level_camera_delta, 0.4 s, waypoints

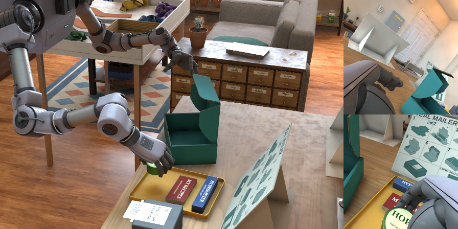R -29 853 1327, 8 93 37, 97 0 -22, 51, tips 14 14 124, 23 80 125, 5 82 125, -13 75 122, -34 75 109. L 51 795 1932, -28 26 -92, -94 12 32, 96, tips 15 12 123, 25 -101 126, 5 -107 125, -16 -106 122, -39 -100 104. Base. Camera 1781, 1 46 89, 100 -2 0

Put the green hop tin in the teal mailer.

R518471526500490496486t501513498i499491499m500494499r500501500l500500500 L500500500t500500500i501497499m500500500r500500500l499498498
